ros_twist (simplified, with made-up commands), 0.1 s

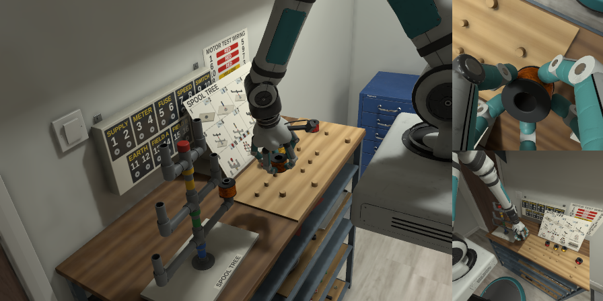R 451 -79 179, 2 -31 -95, 55 80 -25, 43, tips 0 -30 146, 29 -9 146, 18 25 147, -17 24 146, -27 -8 147. Base. Camera 12 757 767, 51 -70 -50, -84 -54 -10

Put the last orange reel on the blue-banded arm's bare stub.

twist: {linear: {x: -0.044, y: 0.238, z: 0.045}, angular: {x: 0.00, y: 0.00, z: 0.00}}
gripper: {position: 0.029}
thumb: {thumb_x: 0.000, thumb_y: 0.000, thumb_z: 0.000}
index: {index_x: 0.000, index_y: 0.000, index_z: 0.000}
middle: {middle_x: 0.000, middle_y: 0.000, middle_z: 0.000}
ring: {ring_x: 0.000, ring_y: 0.000, ring_z: 0.000}
little: {little_x: 0.000, little_y: 0.000, little_z: 0.000}
cmd_vel: {linear: {x: 0.000, y: 0.000}, angular: {z: 0.00}}
